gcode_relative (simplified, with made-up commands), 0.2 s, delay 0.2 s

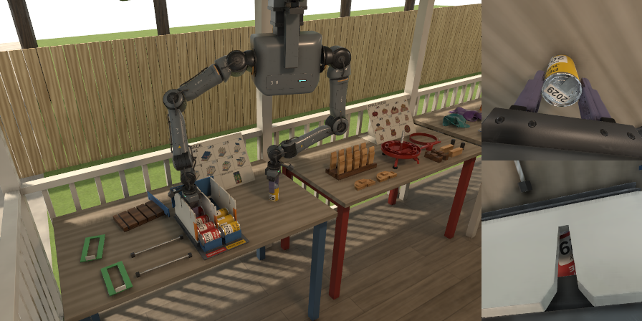R 296 -511 883, 0 0 -100, -92 -40 0, 62. L 111 -77 875, 0 -1 -100, 86 -51 0, 53. Base. Camera 1746 -396 1872, -89 8 -44, 11 99 -4

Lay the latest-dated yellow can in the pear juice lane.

T1 G91 G1 X-0.3 Y0.5 Z45.0
T2 G91 G1 X18.7 Y-13.3 Z23.4 A-4.1 B-2.0 C0.0 S41.7
